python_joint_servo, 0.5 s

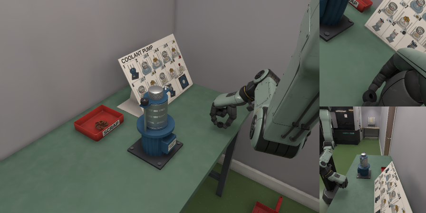R joints 70 17 71 36 -79 -79, 369 -433 50, 0 0 -100, 100 8 0, 9, tips 20 37 148, 21 76 150, 8 52 84, -14 49 75. Torso joints 755. Camera 85 327 678, 51 -63 -58, -77 -63 1
arm.servo_j([1.223, 0.290, 1.242, 0.633, -1.379, -1.385])
arm.gripper.move(0.009)
arm.move_thumb(0.020, 0.037, 0.148)
arm.move_index(0.021, 0.076, 0.150)
arm.move_middle(0.008, 0.052, 0.084)
arm.move_ring(-0.014, 0.049, 0.075)
torso.move(0.755)

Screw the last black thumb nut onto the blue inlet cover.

arm.servo_j([1.195, 0.310, 1.522, 0.644, -1.682, -1.282])
arm.gripper.move(0.000)
arm.move_thumb(0.022, 0.054, 0.143)
arm.move_index(0.024, 0.059, 0.145)
arm.move_middle(0.009, 0.052, 0.077)
arm.move_ring(-0.014, 0.051, 0.069)
